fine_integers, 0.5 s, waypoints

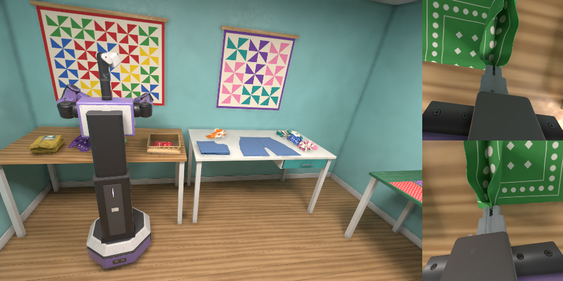R 498 -32 127, -21 -2 -98, 5 100 -4, 3. L 355 -14 131, 33 -9 -94, -18 -98 3, 2. Base. Camera -1482 -191 881, 86 -33 -39, -33 -94 9
49845,-3236,12664,-854,-29244,428,284,35525,-1411,13079,30262,-2658,5240,193,0,0,0

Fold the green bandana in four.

48879,-7745,12709,-2103,-29148,363,607,34793,-4654,13106,29921,-3952,5193,0,366,16,877
